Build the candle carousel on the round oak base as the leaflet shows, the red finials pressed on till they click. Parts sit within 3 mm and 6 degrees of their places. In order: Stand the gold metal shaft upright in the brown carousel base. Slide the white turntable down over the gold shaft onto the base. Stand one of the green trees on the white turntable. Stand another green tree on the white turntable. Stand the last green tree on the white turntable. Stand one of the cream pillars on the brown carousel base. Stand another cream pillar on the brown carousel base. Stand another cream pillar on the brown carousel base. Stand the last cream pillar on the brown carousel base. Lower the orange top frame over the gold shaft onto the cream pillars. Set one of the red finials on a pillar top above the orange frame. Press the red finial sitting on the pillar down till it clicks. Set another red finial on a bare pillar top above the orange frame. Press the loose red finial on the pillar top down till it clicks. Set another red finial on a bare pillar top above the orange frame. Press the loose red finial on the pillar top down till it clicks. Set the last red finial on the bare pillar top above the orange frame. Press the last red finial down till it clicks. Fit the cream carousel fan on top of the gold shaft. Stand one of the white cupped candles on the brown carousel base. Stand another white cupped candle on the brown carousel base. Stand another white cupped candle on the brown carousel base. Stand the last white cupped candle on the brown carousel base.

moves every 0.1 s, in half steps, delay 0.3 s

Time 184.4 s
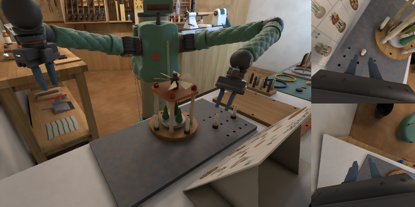C530 R413558375500600500531500595031e351529483 L567598402463582457424500565031e667532524

hold
L500498502
hold
hold
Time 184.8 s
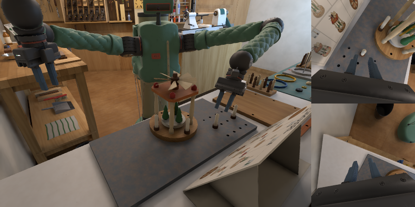C530 R413557375500600500531500595031e351529483 L567598402463582457424500565031e666532524

L492516492
L484534482
L478546476500498500500e472522456
L482542478e472520458
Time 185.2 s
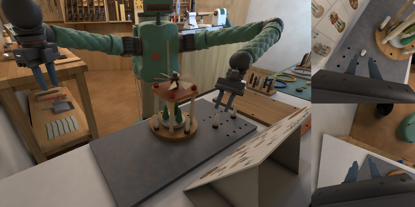C530 R413557375500600500531500595031e351529483 L566599401462582457424500565031e666532523

L486530486e478520466
L494518492e484520474
L498504498e490512484
Le492508488
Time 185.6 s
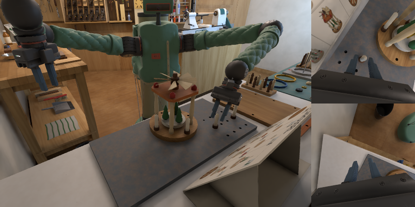C530 R413558375500600500531500595031e351529483 L562609397463582457424500565031e662535517

hold
L500496502500500500469
hold
hold
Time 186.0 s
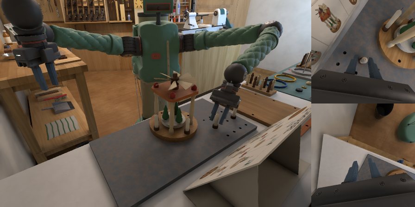C530 R413557375500600500531500595031e351529483 L562609396463582456424500565031e661535516

hold
hold
hold
L502478502
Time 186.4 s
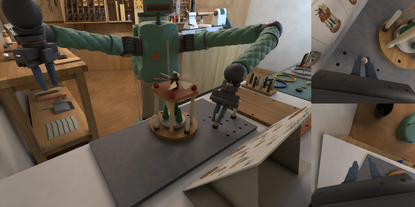C530 R413557375500600500531500595031e351529483 L562609396463582456424500565013e661535516

L500458506500498500500
L494450520500494500500
L484454540500486500500e494464508
L471464562500478500500e490450510
L457476580500470500500e484444508
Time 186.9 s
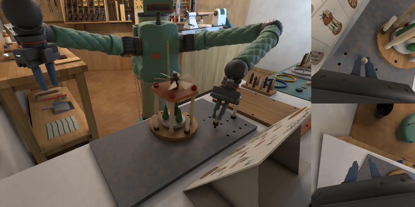C530 R413557375500600500531500595031e351529483 L561603397464582456423500563013e662533517

L443486591500464500500e474446498
L433490591500462500500e462450484
L419492585502458500500e446454465
L411492573502458500500e429460447
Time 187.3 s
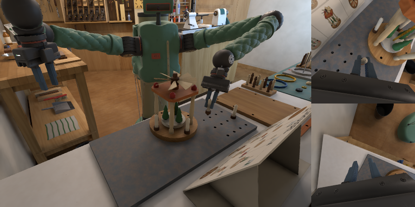C530 R413557375500600500531500595031e351529484 L553598412473582449411500547013e660520521

L399492561500458500500e407462431
L392490547500458500500e389464421
L390492529500460500500e373470417
L390492517500462500500e365476419
